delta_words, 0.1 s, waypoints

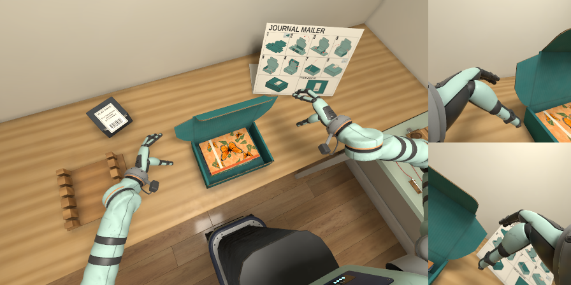R 314 505 326, -38 81 44, -24 -55 80, 81, tips 13 -11 103, 17 85 105, 4 89 105. L -111 603 210, 64 61 47, 43 23 -88, 81, tips 13 11 103, 18 -89 104, 4 -90 105. Base. Camera 774, 8 93 37, 100 -9 0

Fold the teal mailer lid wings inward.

R right 40 down 10 away 20 tipnear 13 ccw 2t501500500i500503499m500500500 L right 5 away 15 tipaway 0t500500500i500500500m500501500 B500499500
